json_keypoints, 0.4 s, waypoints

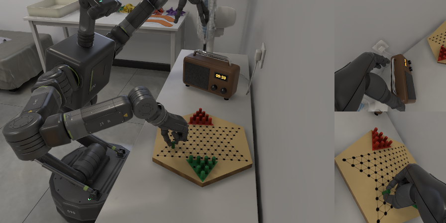R 561 -265 47, 0 0 -100, 74 67 0, 1, tips 15 34 125, 16 58 127, 6 43 74, -10 40 66, -22 39 59. L 512 137 330, 0 0 -100, -100 0 0, 96, tips 15 12 123, 21 -106 124, 4 -106 125, -13 -107 122, -28 -104 102. Base. Camera 734 -895 625, -24 78 -57, 96 29 0
{"right": {"points": [561.0, -265.6, 166.8, 553.4, -272.3, 46.7, 569.2, -257.9, 46.8], "thumb": [14.7, 34.1, 124.7], "index": [15.9, 57.7, 126.6], "middle": [6.1, 43.4, 74.0], "ring": [-9.7, 40.3, 66.2], "little": [-21.6, 39.3, 59.1]}, "left": {"points": [512.4, 137.4, 450.1, 454.1, 137.3, 330.2, 570.0, 137.5, 329.9], "thumb": [15.1, 12.0, 123.1], "index": [21.1, -105.6, 124.2], "middle": [4.0, -106.2, 125.3], "ring": [-12.5, -106.9, 121.5], "little": [-28.1, -104.4, 102.2]}, "base": [0.0, 0.0, 0.000]}

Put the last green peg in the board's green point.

{"right": {"points": [561.2, -265.7, 174.0, 554.0, -272.1, 53.9, 568.9, -258.5, 54.0], "thumb": [15.7, 45.0, 120.6], "index": [17.8, 46.5, 121.4], "middle": [6.1, 43.4, 71.0], "ring": [-9.7, 40.3, 62.1], "little": [-20.6, 39.3, 56.1]}, "left": {"points": [512.3, 137.3, 450.1, 453.9, 137.2, 330.3, 569.9, 137.4, 329.9]}, "base": [-0.2, 0.0, 0.000]}
